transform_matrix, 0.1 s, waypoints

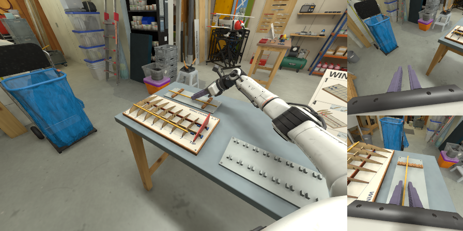R 721 -423 23, 66 39 -64, 51 -86 0, 20. L 481 388 146, 74 -9 -67, -12 -99 0, 20. Base. Head -24 38. Camera 149 -35 411, 72 -32 -62, -40 -92 0
right matrix: 0.553 0.511 0.658 0.721 0.328 -0.860 0.392 -0.423 0.766 0.000 -0.643 0.023; gripper: 0.020
left matrix: 0.667 -0.117 0.736 0.481 -0.079 -0.993 -0.087 0.388 0.741 0.000 -0.671 0.146; gripper: 0.020
base: 0.000 0.000 0.000
head: -0.413 0.664

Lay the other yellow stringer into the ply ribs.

right matrix: 0.552 0.510 0.660 0.721 0.328 -0.860 0.391 -0.422 0.767 0.001 -0.642 0.015
left matrix: 0.667 -0.123 0.735 0.481 -0.084 -0.992 -0.090 0.388 0.740 -0.001 -0.672 0.146
head: -0.398 0.666
